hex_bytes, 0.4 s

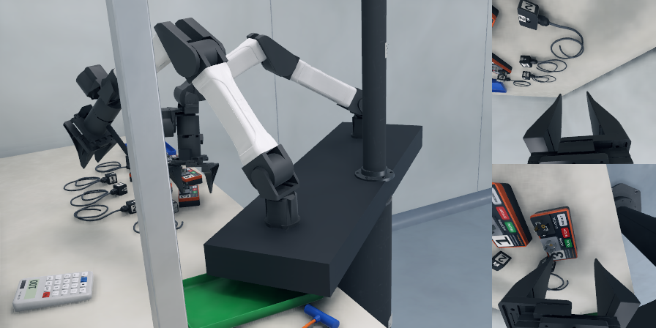R -171 544 1424, -3 97 -22, 99 -1 -17, 75. L -419 433 1378, -61 69 39, -53 1 -85, 45. Camera 588, -2 32 95, 100 7 0

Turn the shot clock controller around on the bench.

81B7E58477F77F57F7000800800800800800800666
